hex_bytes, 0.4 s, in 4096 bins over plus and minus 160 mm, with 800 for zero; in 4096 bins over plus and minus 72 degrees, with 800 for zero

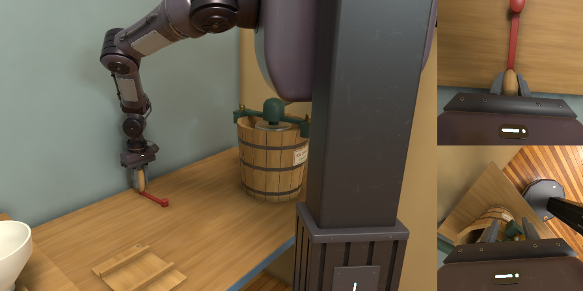R 328 273 1061, 0 100 -1, 16 -1 -99, 52. L -284 530 1102, 0 100 0, -69 0 -73, 28. Base. Camera 573, -1 34 94, 100 2 0

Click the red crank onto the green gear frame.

7537E072F8297CB8549137F7802742800800800DDD800800800
